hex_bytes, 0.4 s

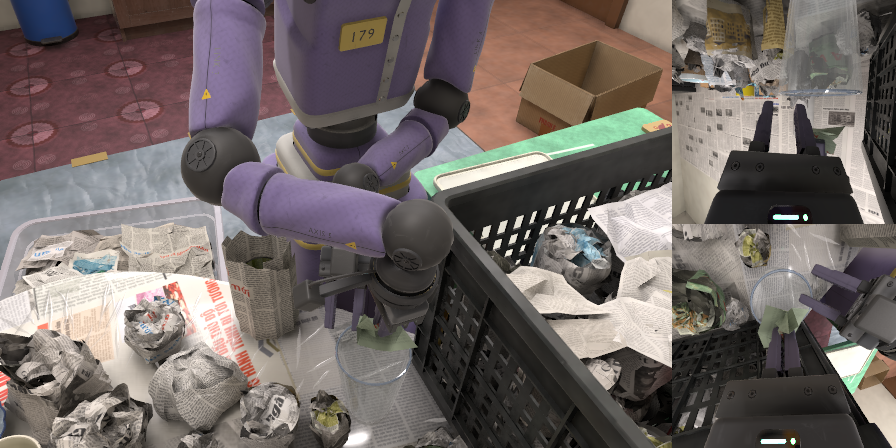R 57 508 378, -10 98 18, -35 -20 91, 2. L 10 557 419, -9 60 -80, 98 -10 -19, 24. Camera 721, 0 68 73, 100 0 0

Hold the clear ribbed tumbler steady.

7FA7C27F37D57E4825FFF7D97F584A7D97C880DA5C
